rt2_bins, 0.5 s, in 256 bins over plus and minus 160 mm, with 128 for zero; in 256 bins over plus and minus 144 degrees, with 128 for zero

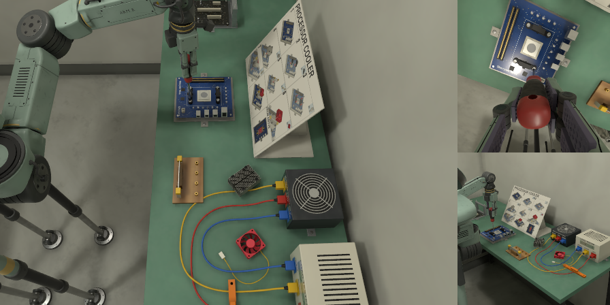R 600 370 993, -1 0 -100, 38 -92 0, 31. Camera 668 -338 1745, 5 48 -87, 100 -4 3

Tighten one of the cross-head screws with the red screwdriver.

0 128 128 130 128 128 126 207
